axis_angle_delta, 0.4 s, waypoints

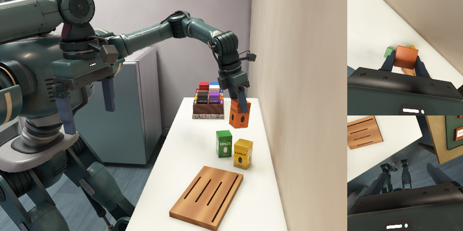R 366 -199 331, 0 0 -100, 0 -100 0, 110. L 544 278 203, 20 16 -97, 68 -74 2, 47. Base. Camera 775 -619 557, -43 82 -39, 89 45 -5

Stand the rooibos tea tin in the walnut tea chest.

right position: 0.0 0.0 0.0
left position: -7.7 13.7 1.7; rotation: 0.01 0.09 1.00 23.3; gripper: 4.1
base: 0.0 0.0 0.0
